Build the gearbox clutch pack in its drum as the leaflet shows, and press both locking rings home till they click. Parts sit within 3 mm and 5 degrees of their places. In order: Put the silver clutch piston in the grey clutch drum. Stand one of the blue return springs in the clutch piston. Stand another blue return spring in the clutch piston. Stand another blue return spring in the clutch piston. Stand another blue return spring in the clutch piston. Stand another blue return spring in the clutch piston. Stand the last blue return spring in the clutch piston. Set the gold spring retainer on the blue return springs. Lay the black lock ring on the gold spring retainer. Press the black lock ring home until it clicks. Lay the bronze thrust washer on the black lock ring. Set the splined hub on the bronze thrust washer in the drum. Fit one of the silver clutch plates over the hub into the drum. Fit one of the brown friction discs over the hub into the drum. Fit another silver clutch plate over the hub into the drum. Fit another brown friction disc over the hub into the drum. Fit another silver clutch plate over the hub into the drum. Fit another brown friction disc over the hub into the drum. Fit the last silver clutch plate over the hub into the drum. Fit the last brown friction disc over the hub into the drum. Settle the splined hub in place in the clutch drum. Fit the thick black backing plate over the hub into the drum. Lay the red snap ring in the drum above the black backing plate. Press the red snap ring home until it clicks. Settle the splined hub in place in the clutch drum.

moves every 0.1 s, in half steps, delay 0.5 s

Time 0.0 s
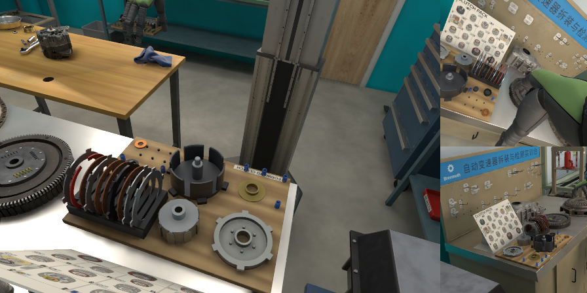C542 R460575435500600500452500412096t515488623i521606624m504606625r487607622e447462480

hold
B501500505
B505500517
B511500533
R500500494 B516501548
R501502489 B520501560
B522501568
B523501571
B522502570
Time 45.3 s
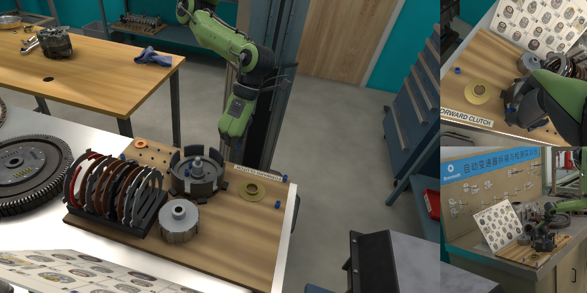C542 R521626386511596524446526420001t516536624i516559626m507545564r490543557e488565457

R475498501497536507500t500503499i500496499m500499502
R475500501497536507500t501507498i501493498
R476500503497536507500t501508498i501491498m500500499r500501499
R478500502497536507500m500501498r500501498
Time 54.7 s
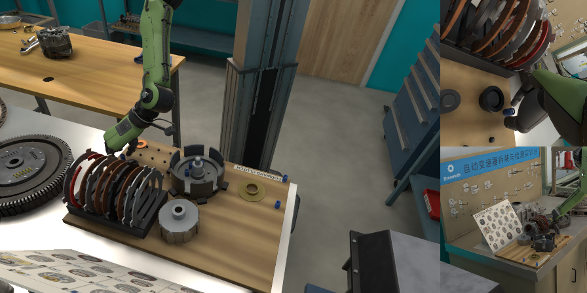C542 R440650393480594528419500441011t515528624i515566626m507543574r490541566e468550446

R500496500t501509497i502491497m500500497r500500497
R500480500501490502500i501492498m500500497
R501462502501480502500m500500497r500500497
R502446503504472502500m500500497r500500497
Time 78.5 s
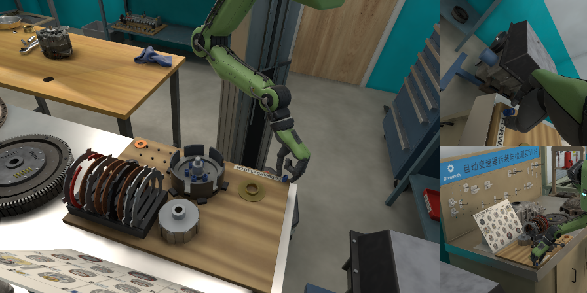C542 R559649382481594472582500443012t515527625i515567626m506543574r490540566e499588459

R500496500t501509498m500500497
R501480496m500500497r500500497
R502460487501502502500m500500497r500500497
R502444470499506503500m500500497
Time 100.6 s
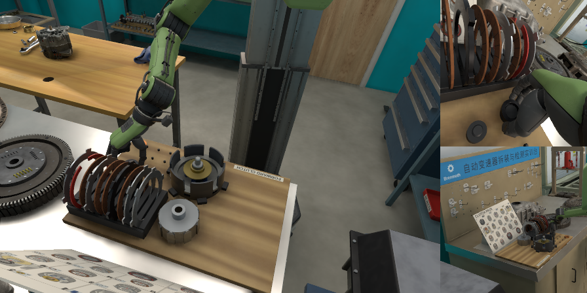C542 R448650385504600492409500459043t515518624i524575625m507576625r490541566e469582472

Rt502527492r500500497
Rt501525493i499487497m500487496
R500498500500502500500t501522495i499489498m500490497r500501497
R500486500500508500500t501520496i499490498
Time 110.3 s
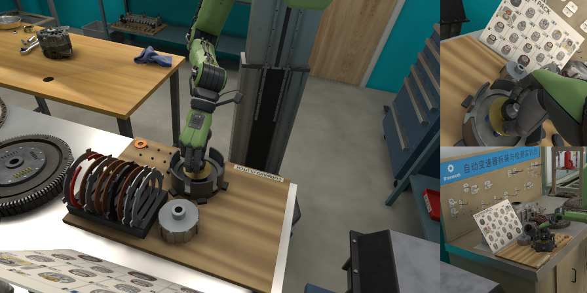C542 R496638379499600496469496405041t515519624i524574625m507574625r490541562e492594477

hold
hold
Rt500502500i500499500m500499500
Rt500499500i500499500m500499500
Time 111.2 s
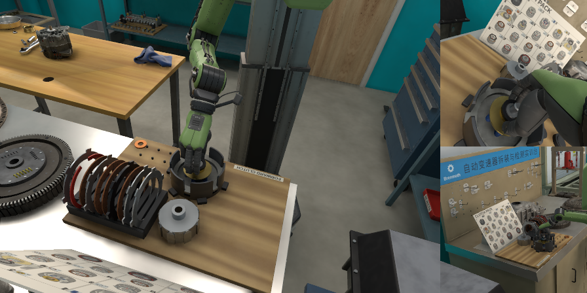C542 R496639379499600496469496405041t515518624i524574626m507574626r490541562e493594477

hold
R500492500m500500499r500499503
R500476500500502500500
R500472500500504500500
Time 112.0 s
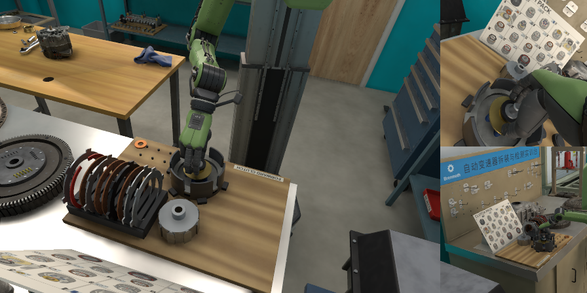C542 R496638379499600496469496405049t515515624i524579626m507579625r490540565e493594477

Rt500505500i500495500m500495500
R500500500
Rt500505500i500494500
Rt500504500i500496500m500496500
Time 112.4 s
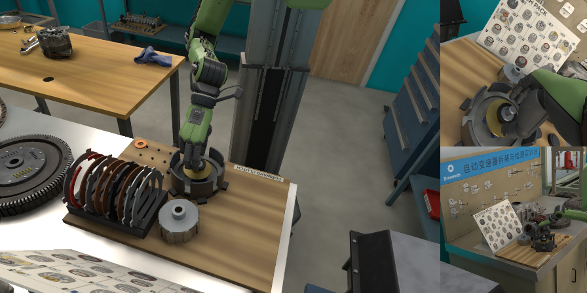C542 R496635379499600496468496405049t515515624i524579626m507579625r490540566e492594477

Rt500501500i500499500m499500500
Rt501511498i499494499m499495499r500500499
Rt500502500i500499500m500499500r500501500
Rt501509498i499494499m500495499r500500499
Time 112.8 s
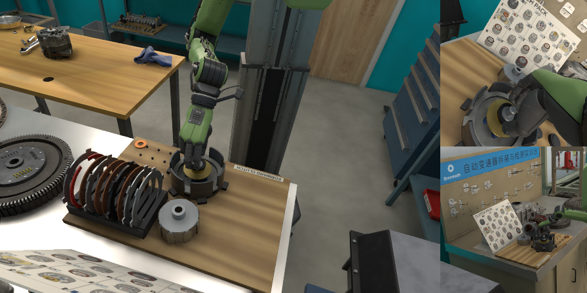C542 R496635379499600496468496405041t515519624i524574626m507574625r490540566e492594477

R500504500t499497501i500502500m500501501r500500501
R500514500500498500500
R500520500t499495501
R500518500500498500500
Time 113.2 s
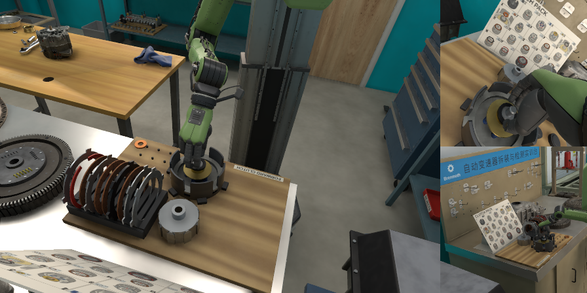C542 R496635379499600496468496405030t515525624i523569625m506571625r490540566e492594477

R499524502
R499530502503498500500t501497501m501501501
R496532502t502497501
R498532503t502497501
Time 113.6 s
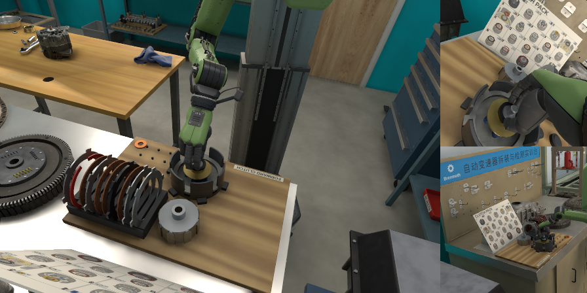C542 R496636379499600496469496405030t515525624i523570625m506570625r490540566e492594477

R498524503t502501500i500499500m501501501r500500499
R498514503504502498500t503508499i500496499m501498500r500500497
R496502502503504500500t503514497i499493498m500495499
R497492500t503516497i499493499m500493499r500500497
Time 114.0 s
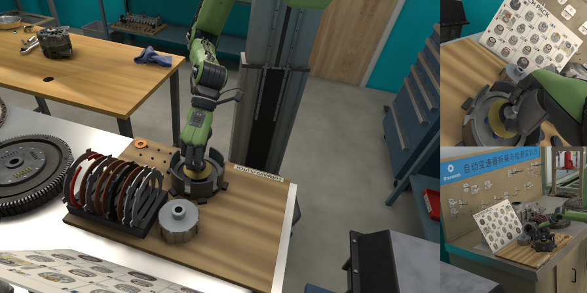C542 R496637379499600495470495405031t513524623i523571625m505570624r490540567e493594477

R498488499500502500500t502512497i499495499m500496499r500500497
Rt501507499i500498500m500501501r500500497
Rt500488502i501507501m500506502r500500504
Rt499485503m500506502
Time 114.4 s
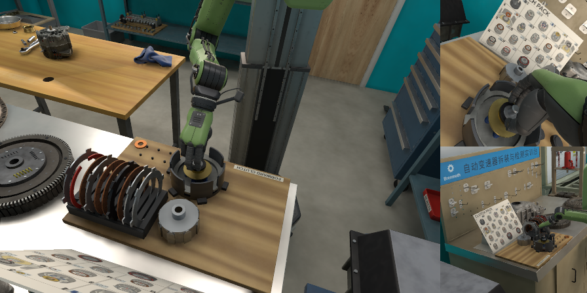C542 R496637379499600496469496405028t513526623i523569625m506570624r490540565e493594477

Rr500500504
Rt500496501
Ri500501501m500502501
Rt500494499i500508500m500508500
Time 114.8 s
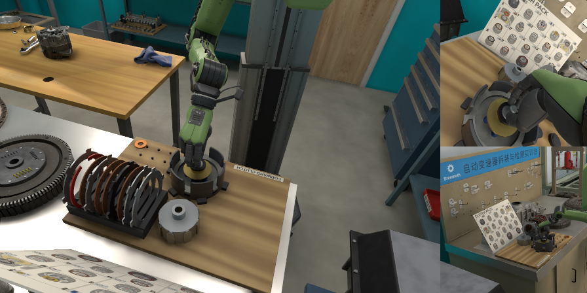C542 R496635379499600497468497405016t515534622i523565624m506566623r490540561e492594477

hold
R500512500t500494500
R499528502500498500500i500502500m500502500
R500526503
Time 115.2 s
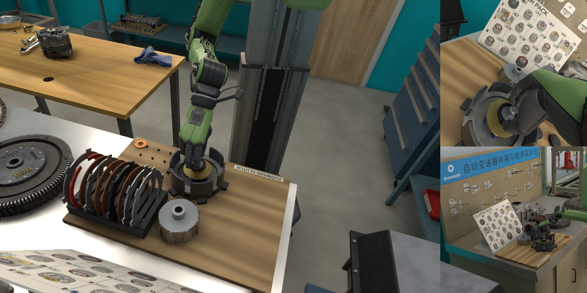C542 R496635379499600497468496405035t515521625i524571625m506571625r490540566e492594477

R500512500500498500500
R500502500
R500500500
Rt500503500i500499500m500499500
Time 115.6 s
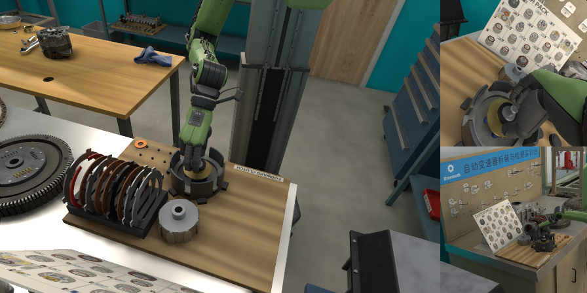C542 R496637379499600497468497405049t515515624i524579625m506578625r490540566e492594477

Rt500506500i500495500m500495500
Rt500506500
Rt500505500i500495500m500495500
Rt500502500i500499500m500499500
Rt500503499r500500498
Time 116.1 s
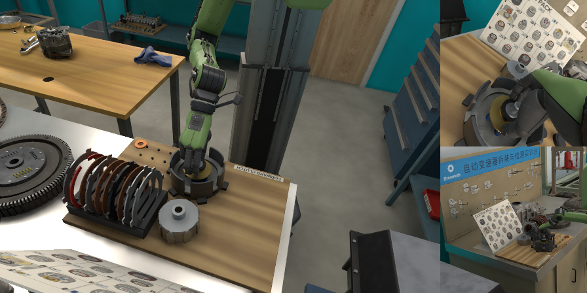C542 R496639379499600497469497405049t515514625i524579625m506579625r490540566e493594477

Rr500500497
R500496500t500504499i500498500m500497499
R500492500r500501498
R500492500
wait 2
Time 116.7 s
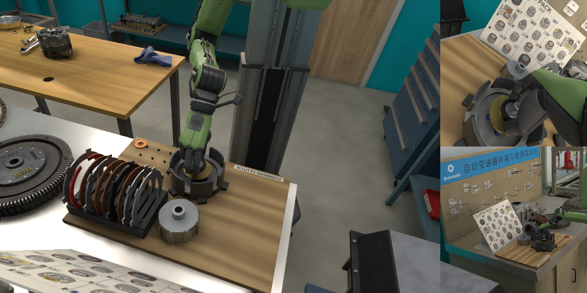C542 R496639379499600497469497405041t515519625i524575625m506576625r490540565e493594477

Rm500498500r500500499
Rt500501500i500499500m500499500
Rt500499500i500501500m500501500r500500501
Rt500498500i500502500m500502500r500500501
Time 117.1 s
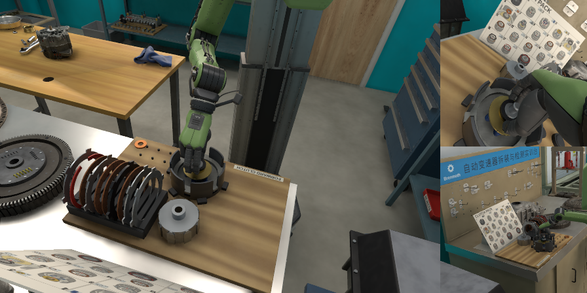C542 R496638379499600497469497405041t515520624i524575626m506575625r490541563e492594477

Rt500497500i500503500m500503500
Rt500496500i500504500m500504500
Rm500503500r500500501
R500500500r500499502
Rr500499503
R500482500500502500500
R503456500500506500500
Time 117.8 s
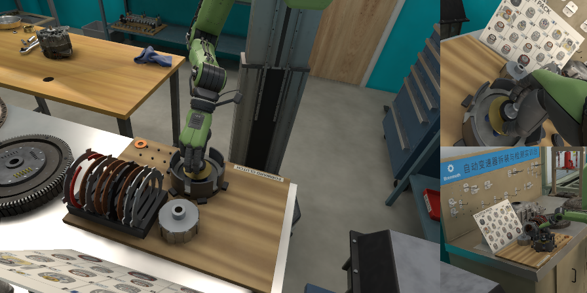C542 R496638379499600497469496405044t515518624i524577626m506577625r490541563e492594477

R503440500
R503438500500502503500
R500456500500500503500
R500480500
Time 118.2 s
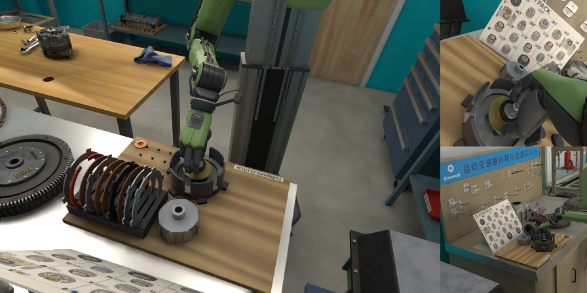C542 R496637379499600497469496405050t515515624i524580626m506580625r490540565e492594477

R500496500500500500500
hold
hold
Rt500498500i499502500m500498499
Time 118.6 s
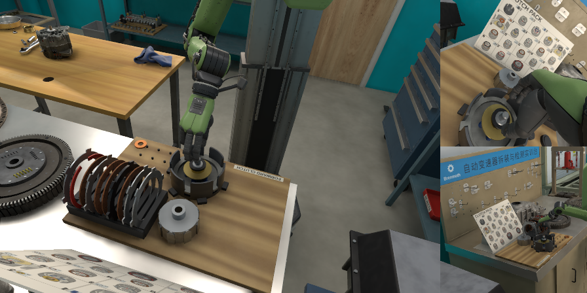C542 R496626379497600496467496406051t515514624i524580626m506580625r490540566e490594475

Rt500491501i497509501m499484492
Rt500482501i494518500m499468474
Rt501478499i494521498m499470461
Rt501482497i494516497m502481460
hold
Rt500496499m500499490
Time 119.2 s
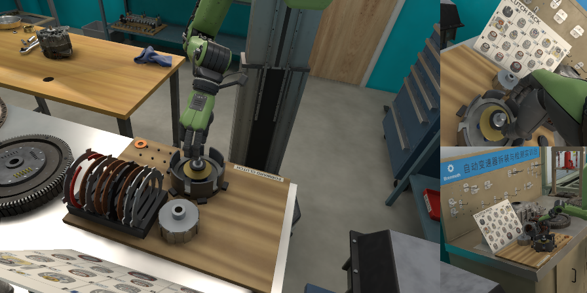C542 R496625379497600496466496406052t514512625i523583626m506575623r490540566e490593475

Rm500500496
hold
hold
hold
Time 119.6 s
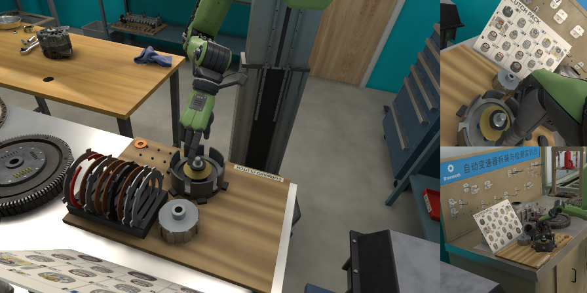C542 R496625379497600496466496406069t515490624i516605624m506544581r490540566e490593475

R500494500
R500482500e500482500
R500466500e500464500
R500452500e498454499
R500446500e497456498
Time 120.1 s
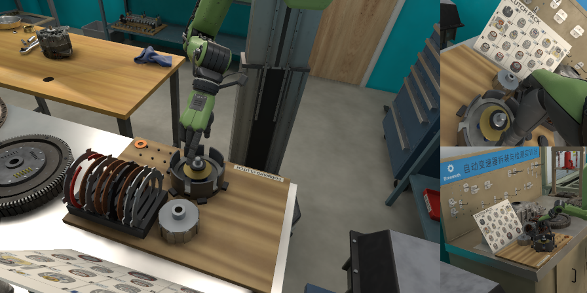C542 R496625379497600496466496406072t515488623i515606624m506544574r490540566e490593475

R500450500e498456499
R500454500e498456499
R500456500e500456500
R500456500e500456500
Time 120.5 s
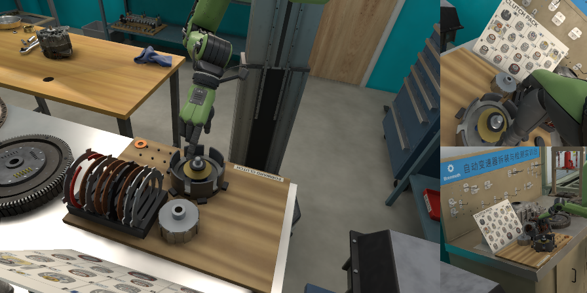C542 R496619379497600496466496406072t515488623i515606624m506544574r490540566e490590475

R500464500e500456503
R500478500e502466504
hold
hold
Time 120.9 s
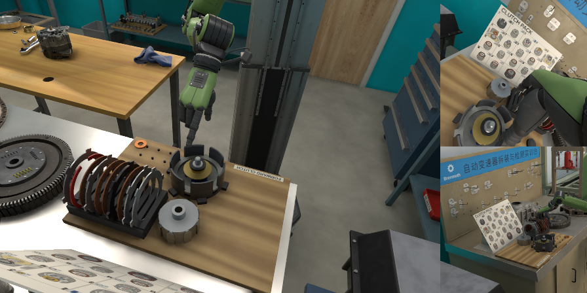C542 R496609379497600496466495406072t515488623i515606624m506544574r490540566e489580474

hold
R500498500
hold
R491506506t500507501i500493502
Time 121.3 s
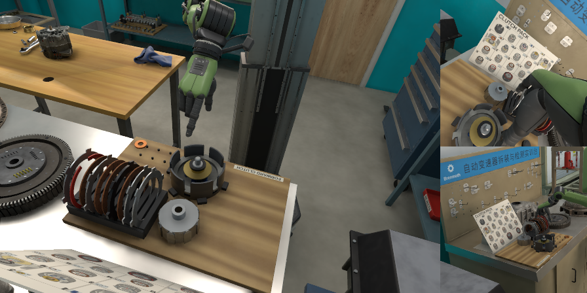C542 R496602379497600496467496406072t515488623i515606624m506544574r490540566e490571475

R473524520500502503500t500511501i500488502
R454542534504502505500t500512501i500484499
R438554542503502507500t500511498i500488495
R431560546501502506500t500511492i500488487
R429560548502502504500t501513483i501489484
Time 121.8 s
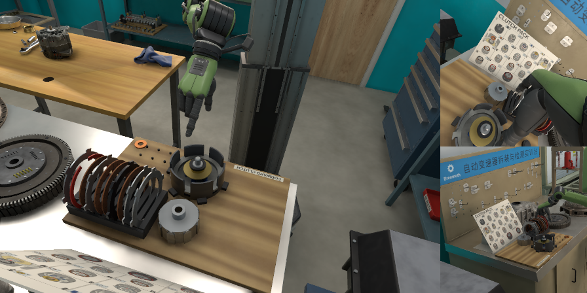C542 R496602379497600496467496406072t515488623i515606624m506544574r490540566e490571475

R431560549503504502500t500510485i500495491
R429560548503506500500t499504491i500497494
R429560545501508498500t499500500i500500499
R429560545501508496500t500501501i501498499m500500498r500500499
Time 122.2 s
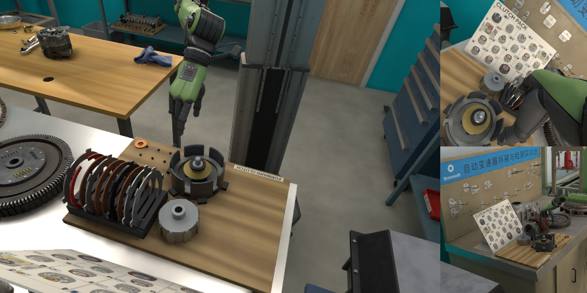C542 R487610385494600498465496406049t515502624i515588623m506544574r490540566e481565482

R429560548501512496500t500501499i500501500m501500500r500500501
R429560548500516493500t500502498i500499499m500500499r500500499
R433556543500518493500m500500498r500501498
R441550539499518494500t500501500i500499500m500500497r500500497
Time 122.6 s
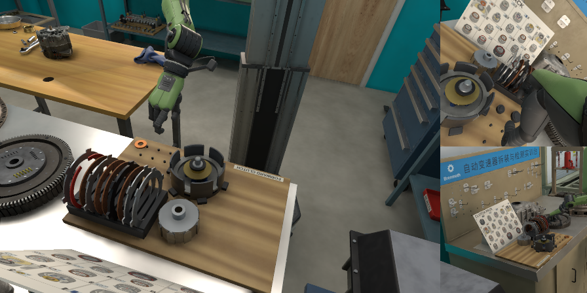C542 R472624396492600500463497407031t516515608i516579609m506544574r490540566e470556489

R456536528499514494500t500499500i500499500m500500502r500500501
R479516512t500501500i500498500m500500501r500500501
R494504501500502500500t501500499i500501500m500500503r500500502
Ri500501500
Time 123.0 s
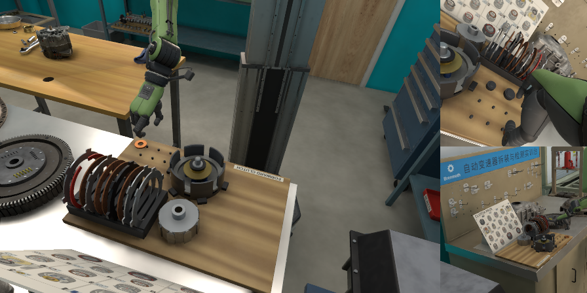C542 R457637406496600501455499411030t515516608i516578608m507544573r490540566e465550491

hold
hold
R501518498
R502538497
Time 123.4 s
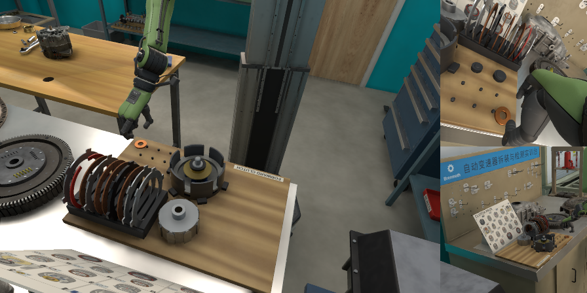C542 R448644413501600500446500416028t515516608i516576608m506544573r490540565e465550491

R502544497
R501540496
R500534497
R500526500
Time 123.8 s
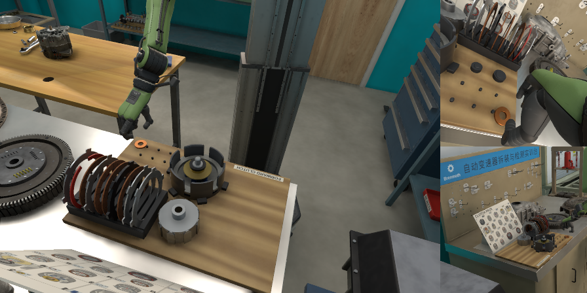C542 R448645412500600500446500416029t516517607i516577608m506544574r490540566e465550491

R500514500
hold
hold
hold
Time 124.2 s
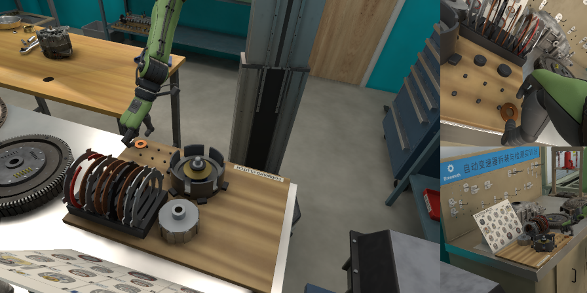C542 R448653412500600500446500416029t516517607i516577608m506544574r490540566e471557488

Rt501505500i501495501
hold
hold
R499502502500500500500t500503500i500495500
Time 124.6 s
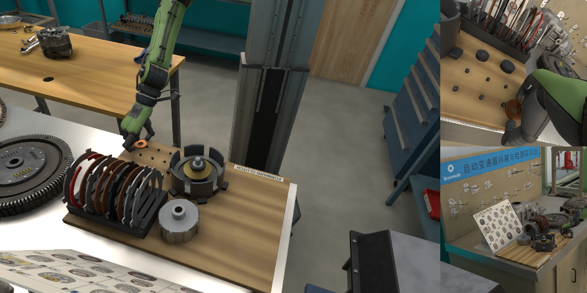C542 R449656412500600500446500416028t516517607i516577607m506544574r490540566e473559486

Ri500495500
R500502503t499500500
Ri500499499
R500500503t500502499i500497499m500500498r500500498
R500498503i500498499m500500497r500500497
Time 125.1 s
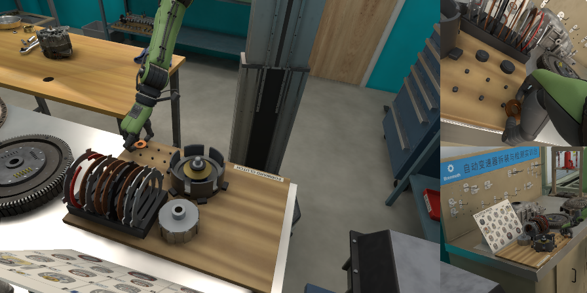C542 R448656411500600500446500416022t517521607i517573608m506544574r490540566e473559486

R502496501t501504499i501495499m500500497
R500494500m500500497r500500497
R500488500t500504499i501494499m500500497
R500484500t500506498i501493498m500500497r500501497
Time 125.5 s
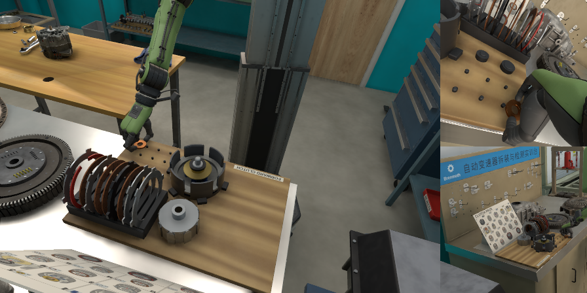C542 R448656411500600500446500416020t516521607i517570607m506544574r490540566e473559486

Rm500500497
R501496498t500507497i501492497m500500497r500501498
R502498501
Rt500508497i501491496m500500497r500501498
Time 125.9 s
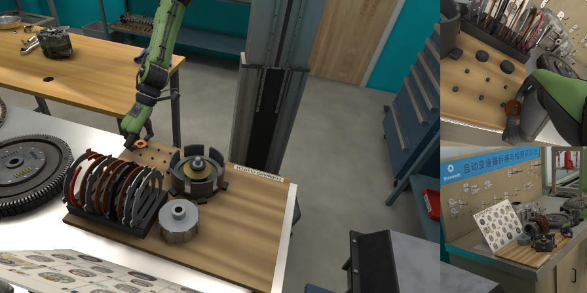C542 R448655412500600500446500416020t517522607i517570608m506544570r490540562e472558487

R500494500
R501472498500494503500
R510448492501488506500m500501498r500501498
R540446474503486507500
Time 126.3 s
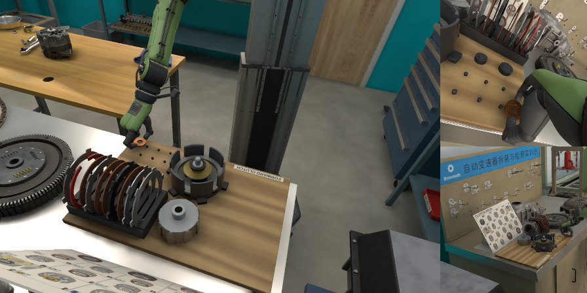C542 R448654412500600500446500416019t517522607i517570608m506544567r490541559e471557487

R567456457503486507500
R581464444502486504500
R585466442500488503500
R584468444500490500500
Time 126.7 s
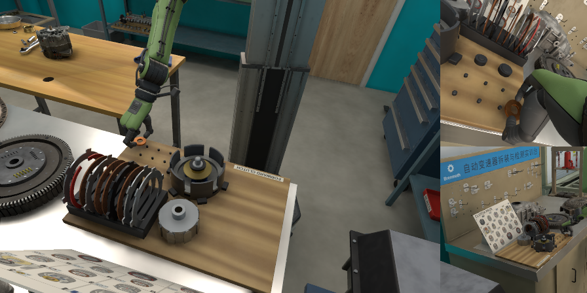C542 R448651412499600500448500415019t517522607i517570608m506544564r490542558e470556488

R581468444500490500500
R582466443500490497500
R584466444498490496500
R584468444499490494500
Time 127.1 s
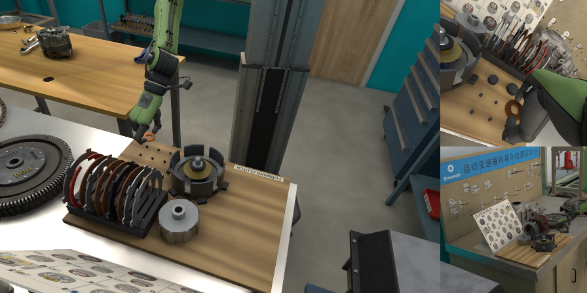C542 R462640402495600501458499409020t517522607i517570608m506545563r490543556e473558488

R580472446499490494500
R562496458499492494500
R541518473499494494500
R521520488
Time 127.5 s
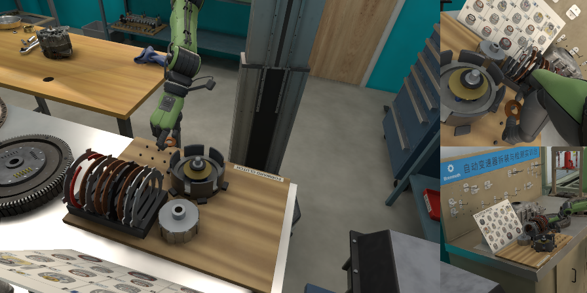C542 R477634391495600501464499407020t517522607i517570608m506545563r490543556e481565484

hold
hold
hold
R500506500497508493500
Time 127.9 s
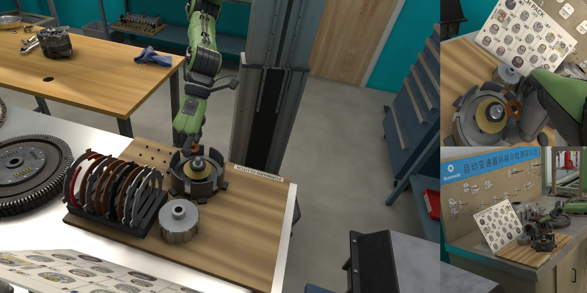C542 R493629380498600500470500405020t517522607i517570608m506545563r490543556e494572477

R500512500496516488500
R499516502498518486500
R500516503498514489500
R502518501
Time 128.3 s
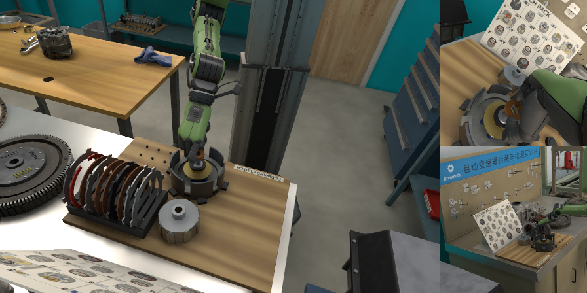C542 R495632378500600500471500404020t517522607i517570608m506545563r490543556e497573475

R500520500
R500524500
R500522500500498500500
R500514500
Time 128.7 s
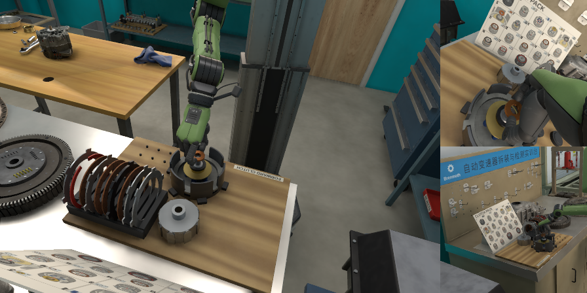C542 R496634378506600498463500407020t517522607i517570608m506545563r490543556e497573475

hold
hold
Rt500506498i501492497
Rt500502499i500497499
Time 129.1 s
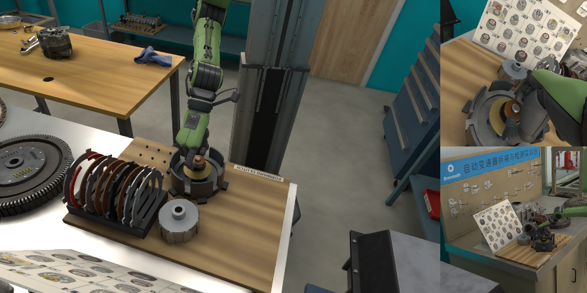C542 R496639379509600497460501408020t517522607i517570608m506545563r490543556e498574474

Rt500499500i500501500
Rt500497500i500502500
Rt499496500i499504500
Rt498495500i499505500
Rt499497500i499505500m500499505r500498504
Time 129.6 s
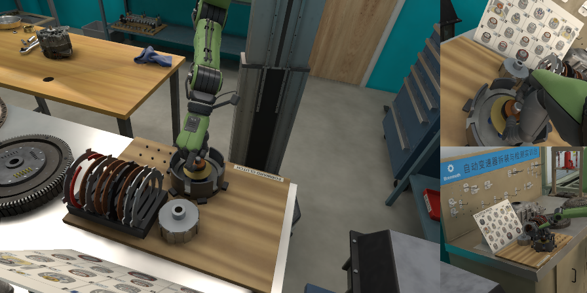C542 R496640379509600497461501408020t517522607i517570608m506545563r490543556e498574474

Rm500499506r500499505
R500494500m500500506r500499505
R498472499502500501500m500500506r500499506
R498446499502500504500m500500505
R500432500m500500504r500499504
